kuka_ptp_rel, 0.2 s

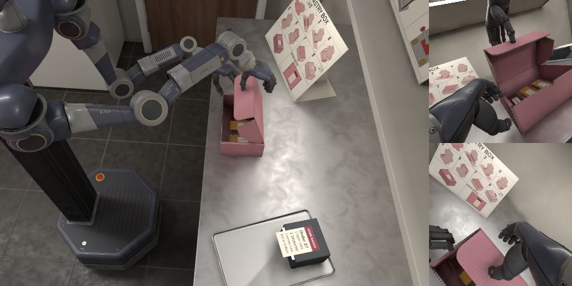R joints -25 84 -39 21 27 -68 23, 672 137 216, -5 -1 -100, 96 28 -5, 65, tips 15 6 124, 21 86 125, 4 86 125, -12 85 121, -27 87 110. L joints 5 20 25 79 53 -65 -50, 591 235 74, 37 -44 -82, -86 18 -48, 50, tips 15 -15 124, 21 -80 125, 4 -80 125, -12 -80 121, -28 -82 109. Torso joints 639. Base. Camera 540 -717 1130, 0 56 -83, 100 3 2

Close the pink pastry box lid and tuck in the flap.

R: PTP_REL {A1 1.85, A2 -2.86, A3 -0.48, A4 6.34, A5 -0.85, A6 -1.47, A7 2.08}
R: GRIP(58.6)
R: SET_thumb({thumb_x -0.2, thumb_y 1.4, thumb_z -0.1})
R: SET_index({index_x 0.0, index_y -1.8, index_z 0.0})
R: SET_middle({middle_x 0.0, middle_y -1.2, middle_z 0.0})
R: SET_ring({ring_x 0.0, ring_y -1.1, ring_z 0.0})
L: GRIP(35.0)
